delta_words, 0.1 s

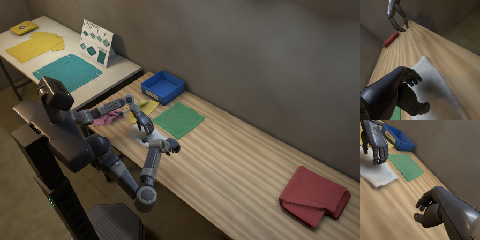R -138 1373 1160, 4 100 7, 46 -8 88, 11, tips 15 34 124, 21 59 125, 4 59 125, -13 60 122, -28 62 109. L -322 1461 1419, 0 100 0, -74 0 68, 58, tips 15 -10 124, 21 -83 126, 4 -83 125, -12 -83 122, -28 -86 109. Base. Camera 2305, -4 69 72, 100 6 0

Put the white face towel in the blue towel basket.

R open 1t500499500i500500500m500500500r500500500l500500500 L down 10 open 1t500500500i500499500m500500500r500500500l500500500 B500500500
